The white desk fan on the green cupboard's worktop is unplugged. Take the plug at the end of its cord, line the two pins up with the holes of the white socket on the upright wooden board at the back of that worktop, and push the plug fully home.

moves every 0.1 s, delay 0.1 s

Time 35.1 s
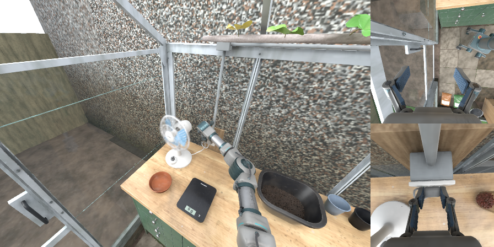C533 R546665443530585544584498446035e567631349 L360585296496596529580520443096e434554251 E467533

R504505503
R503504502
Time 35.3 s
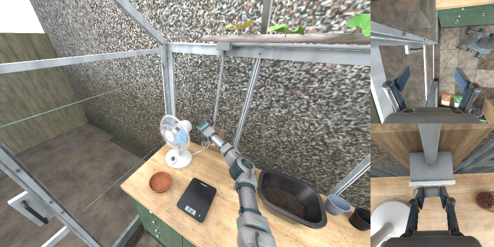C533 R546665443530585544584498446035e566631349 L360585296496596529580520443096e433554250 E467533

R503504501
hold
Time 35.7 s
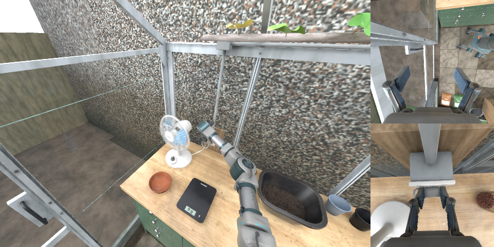C534 R546665442530585544584498446035e567631348 L360584295496596529580520443096e433554249 E467533

R501503498
hold
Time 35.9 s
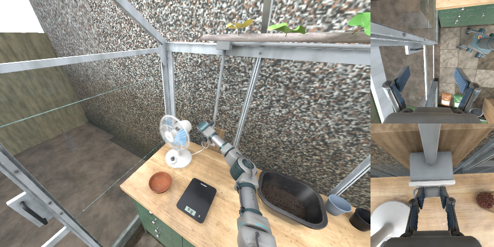C534 R545665441530585544584498446035e567630347 L360584295496596529580520443096e433554249 E467533

hold
L501499499
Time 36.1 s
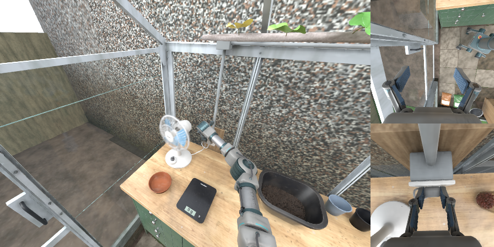C534 R545665441530585544584498446035e567630347 L360584295496596529580520443096e433554248 E467533

hold
hold
R501504498499501501540
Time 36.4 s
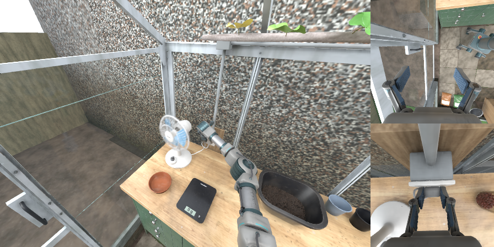C534 R545665441530585544584498446035e567631347 L360584295496596529580520443096e433554248 E467533

R501504498499501501540
R501503498499500500540
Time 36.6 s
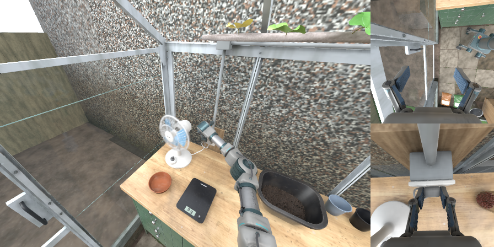C534 R545666441530585544584499446040e567630347 L360584295496596529580520443096e433554248 E467533

R500499498500500500540
R499497497500500500533
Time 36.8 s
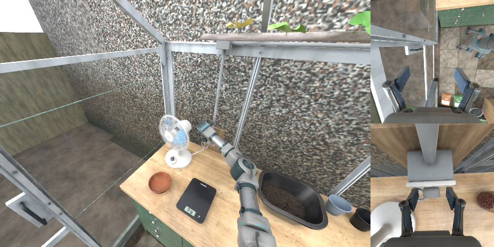C534 R545667441530585543584498446073e567631346 L360584295496596529580520443096e433554248 E467533

hold
hold
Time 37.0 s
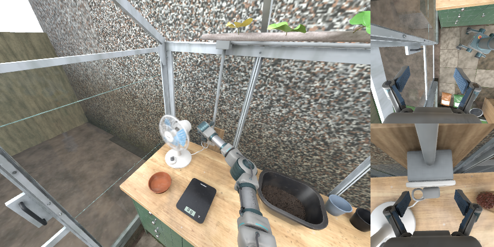C534 R545666440530585543584498446096e567631346 L360584295496596529580520443096e432554248 E467533

R496494491
R493489482
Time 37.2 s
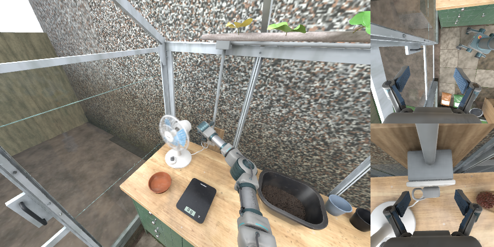C534 R545666440530585543584498446096e567631346 L360584294496596529580520443096e432554248 E467533

R499487474
R507488470
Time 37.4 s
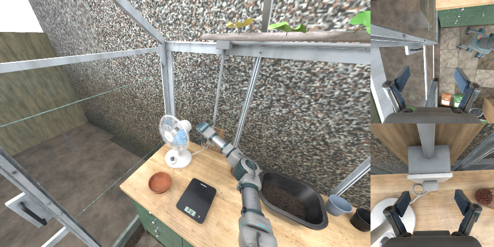C534 R543664435530585544584498446096e569631345 L360584294496596529580520443096e432554247 E467533

R516490466
R522491462
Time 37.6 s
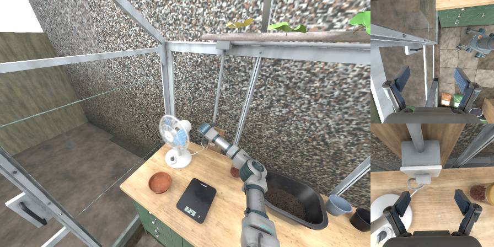C534 R546662429530585544584498446096e576630343 L360584294496596529580520443096e432554248 E467533

R524492461
R524493463
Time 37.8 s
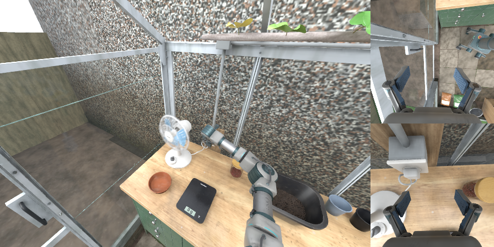C534 R551660421530585544584499446096e585630339 L360584295496596529580520443096e432554248 E467533

R520494469
R515495476
